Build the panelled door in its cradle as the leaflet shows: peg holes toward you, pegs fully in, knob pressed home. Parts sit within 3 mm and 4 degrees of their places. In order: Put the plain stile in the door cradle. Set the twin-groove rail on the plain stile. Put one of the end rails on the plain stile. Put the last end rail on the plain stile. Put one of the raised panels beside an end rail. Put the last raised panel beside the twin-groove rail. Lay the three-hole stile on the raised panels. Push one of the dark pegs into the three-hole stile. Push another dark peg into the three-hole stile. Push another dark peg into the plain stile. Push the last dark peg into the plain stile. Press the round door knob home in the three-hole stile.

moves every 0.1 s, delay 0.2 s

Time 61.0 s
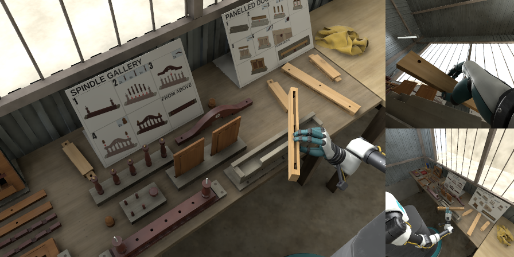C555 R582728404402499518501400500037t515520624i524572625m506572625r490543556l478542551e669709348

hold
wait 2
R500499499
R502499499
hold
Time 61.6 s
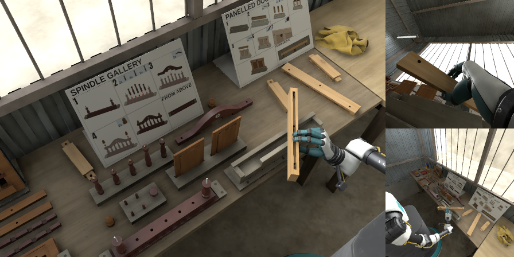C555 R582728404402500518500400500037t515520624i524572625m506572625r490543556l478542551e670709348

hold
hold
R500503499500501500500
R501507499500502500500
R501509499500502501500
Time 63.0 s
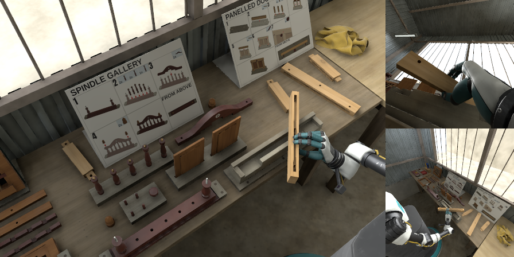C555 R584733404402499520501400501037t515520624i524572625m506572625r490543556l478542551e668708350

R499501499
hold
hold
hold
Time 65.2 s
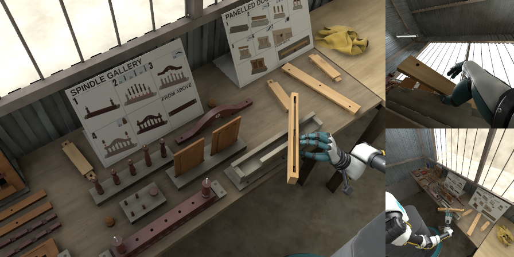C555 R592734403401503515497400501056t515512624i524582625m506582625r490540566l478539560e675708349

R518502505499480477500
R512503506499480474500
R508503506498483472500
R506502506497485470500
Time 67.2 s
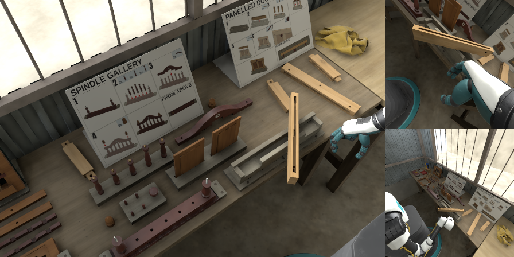C555 R626734398501596471416517552056t515511624i524582625m506582625r490540566l478539560e688709337

R500499499
hold
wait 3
R498499499
hold
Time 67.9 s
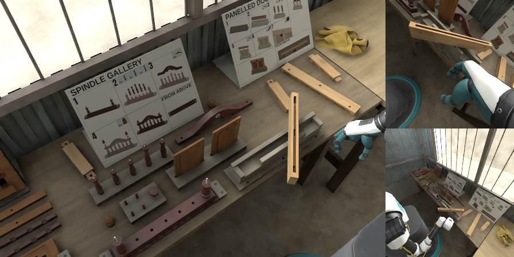C555 R627734397502596471418518554056t515511624i524582625m506582625r490540566l478539560e687709336

R498499500
hold
hold
hold
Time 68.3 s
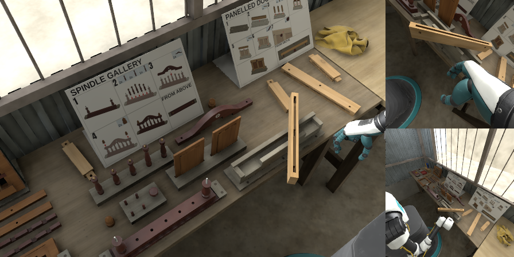C555 R627734397502596471418518554056t515511624i524582625m506582625r490540566l478539560e687709336

B499499502
B497496508
B495492517
B493487526
B491482535
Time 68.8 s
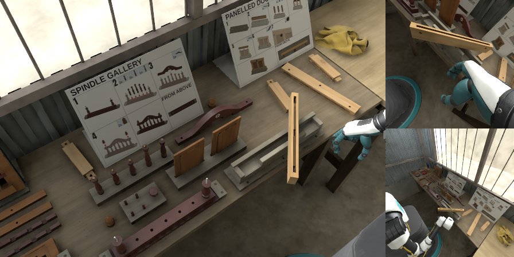C555 R626734397503596471417518552056t515511624i524582625m506582625r490540566l478539560e688709338

B488478544
B486475552
B485472559
B484469564
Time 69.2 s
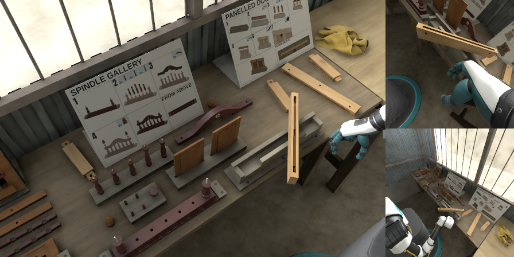C555 R624734397507596472411518541056t515511624i524582625m506582625r490540566l478539560e693709346

B482465570
B481464574
B480462578
B480460580
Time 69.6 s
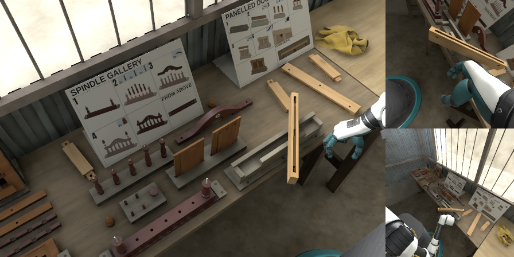C555 R619734396512596474404518522056t515511624i524582625m506582625r490540566l478539560e697709360

B480460581
B480460581
B480460582
B480461579
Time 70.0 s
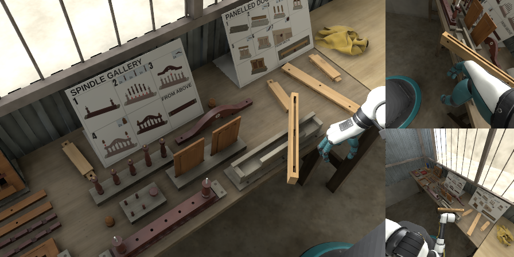C555 R615734393518596478402518498056t515511624i524582625m506582625r490540566l478539560e699709377

B481463576
B482465572
B483467567
B484470561
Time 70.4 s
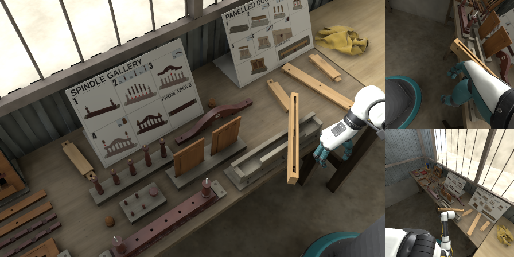C555 R612734390523596482405518475056t515511624i524582625m506582625r490540566l478539560e697709393

B486474555
B488478547
B489481539
B491485530
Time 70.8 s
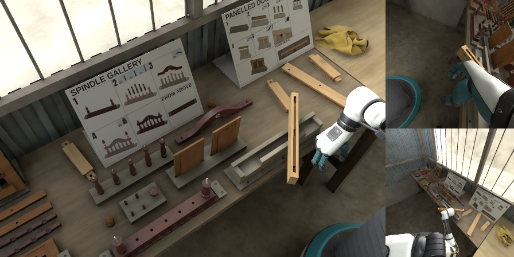C555 R610734387526596486410518460056t515511624i524582625m506582625r490540566l478539560e693709404

B495490520
B497495511
hold
hold
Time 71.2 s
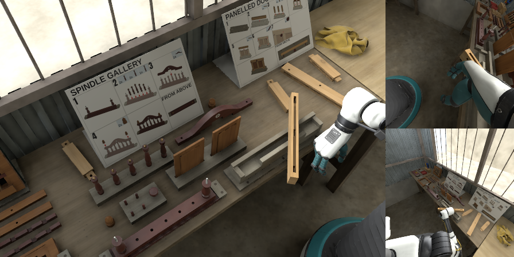C555 R609734386526596488413518454056t515511624i524582625m506582625r490540566l478539560e691709408

hold
hold
hold
R493486506502505504500
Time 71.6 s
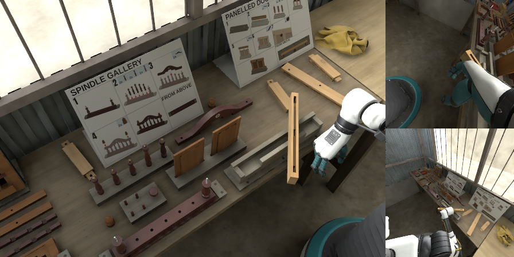C555 R609734385526596488413518454056t515511624i524582625m506582625r490540566l478539560e691709409

R485472512505510508500
R476463520507515511500
R471463527508519511500
R467472534508524510500
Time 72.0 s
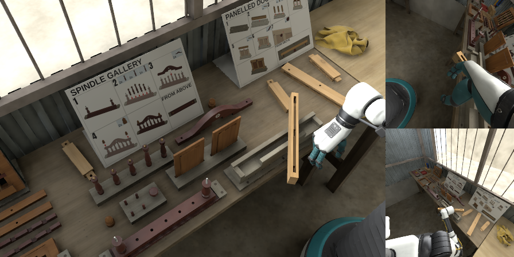C555 R603725390516598491407512466056t515511624i524582625m506582625r490540566l478539560e689708411

R467482538507526509500
R471493538505525506500
R478500534504522504500
R485504526503516502500
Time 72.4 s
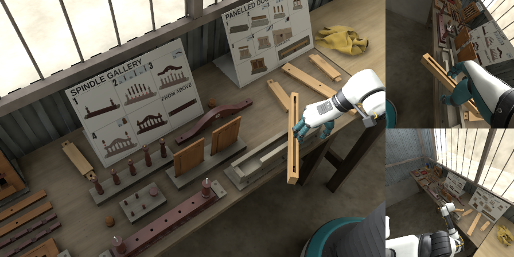C555 R590717405502600497400502500056t515511624i524582625m506582625r490540566l478539560e683706416

R491505518503511501500
R495503509
R498501502501502500500
hold
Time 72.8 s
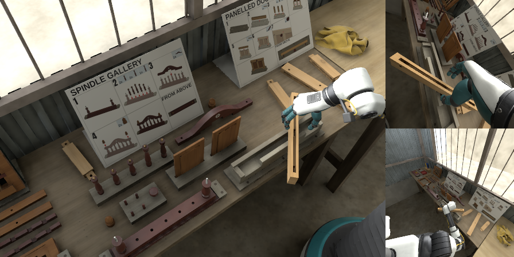C555 R585719414500600500401500517056t515511624i524582625m506582625r490540566l478539560e680706417

hold
hold
R500507499t500505500i500495500m500495500
R499516499500501501500
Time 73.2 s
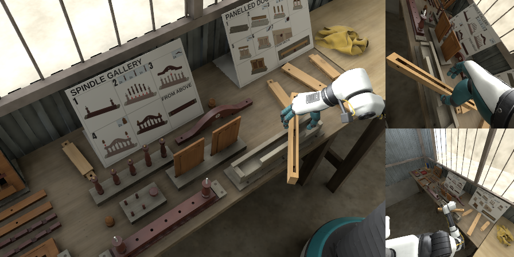C555 R585719414500600500402500517056t515511624i524582625m506582625r490540566l478539560e680706416

R499520499t500505500i500495500m500495500
R500518499t500504500i500495500m500495500
R500512499t500504500i500495500m500495500
R500507499i500495500m500495500
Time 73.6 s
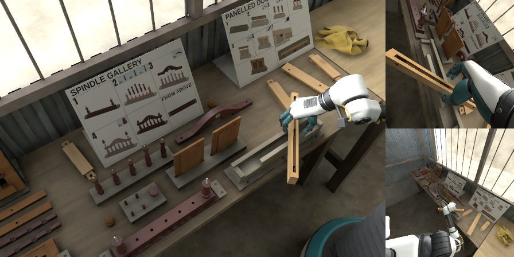C555 R584727414499600500402499518045t515517624i524576625m506576625r490540566l478539560e683707414

R500503499t500504500i500495500m500495500
Rt500504500i500495500m500495500
Rt500504500i500495500m500495500
Rt500504500i500495500m500495500
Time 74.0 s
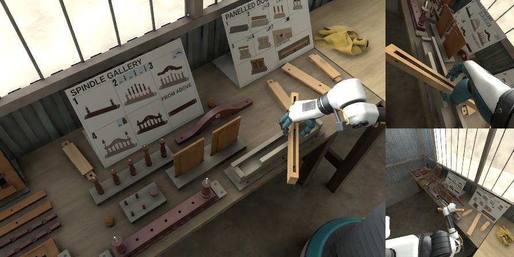C555 R584729414499600500402499518034t515521624i524570625m506570625r490540566l478539560e684707413

Rt500504500i500495500m500495500
Rt500504500i500495500m500495500
Rt500504500i500495500m501500500
Rt500505500i500494500m500501500
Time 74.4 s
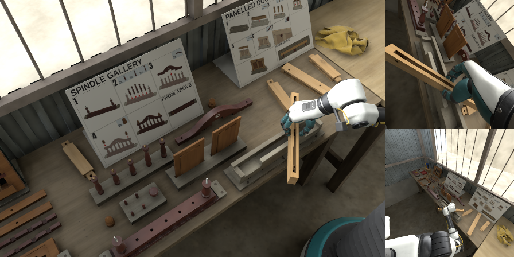C555 R584729414499600500402499518024t515526624i524564626m506564625r490540566l478539560e684707413

Rt500502499i499498499m500498499
Rt500508498i499495498m499494498r500500498l501500498
Rt501514496i498492497m500491497r500500497
R499494499500501500500t502517495i499492497l501500497
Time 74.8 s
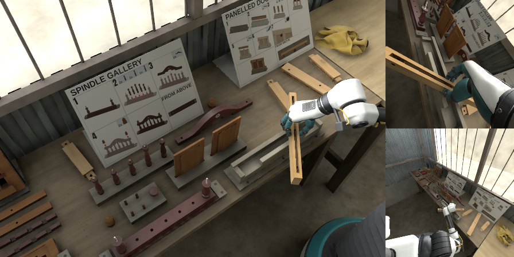C555 R584729414499600500402499518021t515527624i524562625m506564625r490540566l478539559e684707413

R496486500500503500500t502517495i499491497r500500497l501500497
R489479500499508500500t502517495m499493497r500500497
R481477501498515499500m499492497r500500497l501500498
R476481501497522496500r500500497l500500498
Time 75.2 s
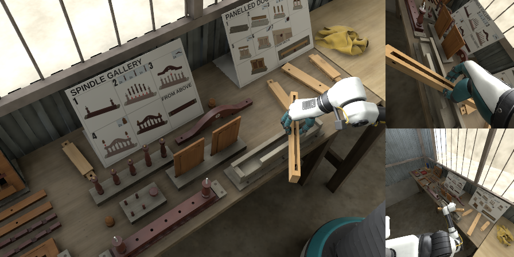C555 R582725415499600499403500523019t515528624i524562625m507563625r490540562l479539556e680707412

R477489500496527493500
R483496497495528491500r500501497l500500498
R491498495494527490500
R496501495495525490500
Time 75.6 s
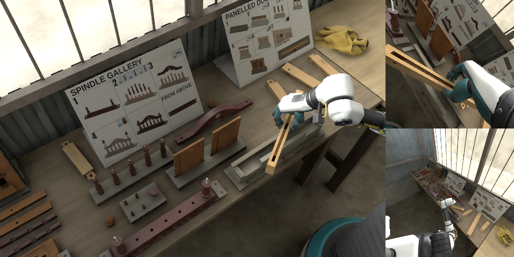C555 R574721415507599492417510555019t515528624i524562625m506563625r491540559l479539554e663705401

R499505496495522492500r499501498l500501499
R500509496496518494500
R501512497497512496500
R500509498498507498500r500502499l500501499
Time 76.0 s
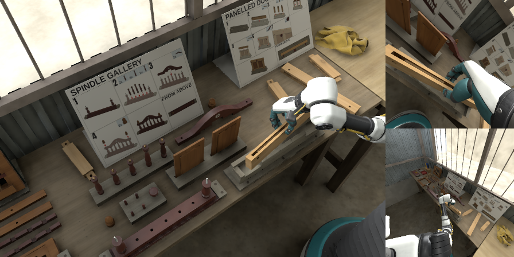C555 R573723413514597481440523576019t515528624i524562625m506563625r490541557l479540552e654703396

R501504499
hold
hold
hold
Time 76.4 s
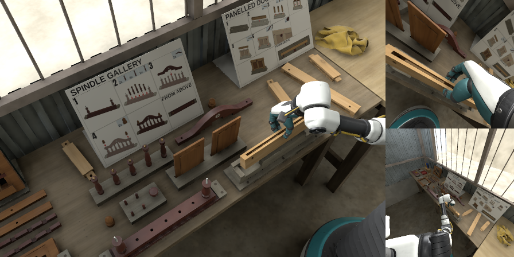C555 R573726412515597479445526580019t515528624i524562625m506563625r490543556l478541551e654702395

hold
hold
hold
hold
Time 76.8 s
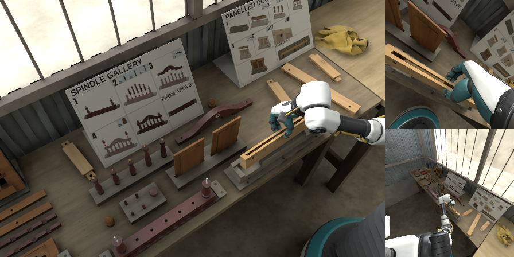C555 R573726412515597479445526579019t515528624i524562625m506563625r490543556l478541551e654702395

hold
R501497499
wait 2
R501496498501501500500
R500494497503503499500
R500494497504503499500
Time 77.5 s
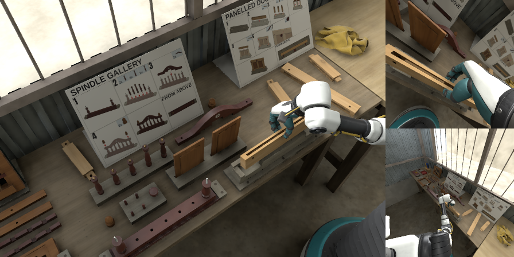C555 R573726412514597479445525580019t515528624i524562625m506563625r490543556l478541551e654702395

R500498497
R500502498
R500503499
R500502500
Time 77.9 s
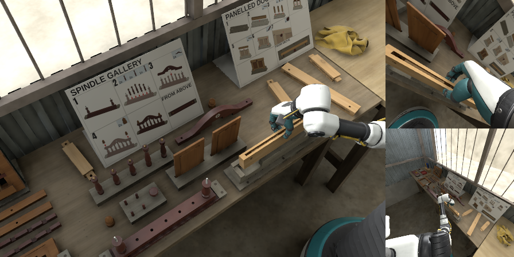C555 R572726411515597482448523582019t515528624i524562625m506563625r490543556l478541551e653702392

R499500501
R498499502
R498498503
R499498502501500501500
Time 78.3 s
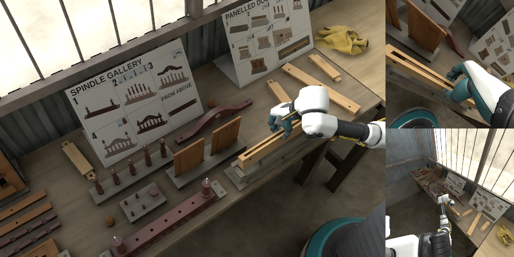C555 R571727412515597482448523582019t515528624i524562625m506563625r490543556l478541551e653702392

R501499499504500503500
R504500495507500505500
R505500494507500506500
R504500495506500505500
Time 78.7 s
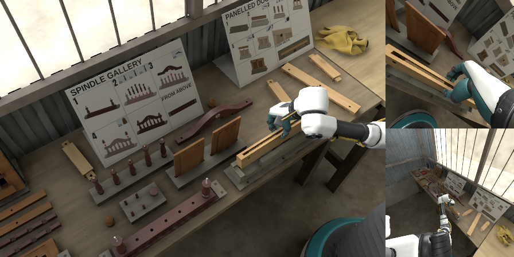C555 R571728412511598487447517583019t515528624i524562625m506563625r490543556l478541551e654703391

R503500496506500505500
R504500496506500505500
R505500495507500506500
R506500495506500506500
